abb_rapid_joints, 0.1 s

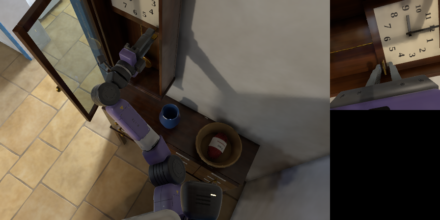R joints -72 74 -41 73 -31 -82 -38, 452 798 1514, 71 70 0, 0 0 100, 28. Torso joints 583. Camera 352 252 2191, 11 36 -92, 97 -25 2
MoveAbsJ [-71.9,74.2,-41.1,73.2,-30.6,-82.4,-38.3], vmax, fine, tool0;
g_MoveTo 28.0;
Set_torso [582.5];

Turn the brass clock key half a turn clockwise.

g_MoveTo 4.4;
